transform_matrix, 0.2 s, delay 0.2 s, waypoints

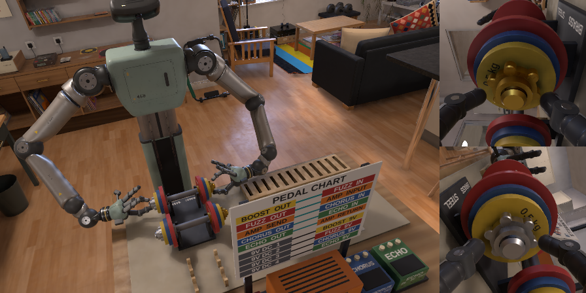R 399 -144 98, 10 99 1, 27 -4 96, 49, tips 0 -35 145, 23 102 129, 0 31 146, -23 98 133. L 402 149 97, 18 -98 6, 11 -4 -99, 50, tips 0 35 145, 23 -102 129, 0 -32 146, -23 -101 131. Base. Camera 1319 -76 980, -78 22 -59, 33 94 -8
right matrix: -0.957 0.273 0.100 0.399 0.092 -0.040 0.995 -0.144 0.276 0.961 0.013 0.098; gripper: 0.049; thumb: 0.000 -0.035 0.145; index: 0.023 0.102 0.129; middle: 0.000 0.031 0.146; ring: -0.023 0.098 0.133
left matrix: -0.978 0.110 0.179 0.402 -0.185 -0.040 -0.982 0.149 -0.101 -0.993 0.060 0.097; gripper: 0.050; thumb: 0.000 0.035 0.145; index: 0.023 -0.102 0.129; middle: 0.000 -0.032 0.146; ring: -0.023 -0.101 0.131
base: 0.000 0.000 0.000

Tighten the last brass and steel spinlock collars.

right matrix: -0.979 0.179 0.098 0.401 0.092 -0.038 0.995 -0.145 0.182 0.983 0.020 0.098; gripper: 0.046; thumb: 0.000 -0.033 0.145; index: 0.023 0.102 0.128; middle: 0.000 0.031 0.147; ring: -0.023 0.105 0.127
left matrix: -0.965 -0.183 0.189 0.403 -0.186 -0.039 -0.982 0.149 0.187 -0.982 0.003 0.097; gripper: 0.047; thumb: 0.000 0.033 0.145; middle: 0.000 -0.032 0.147; ring: -0.023 -0.103 0.129
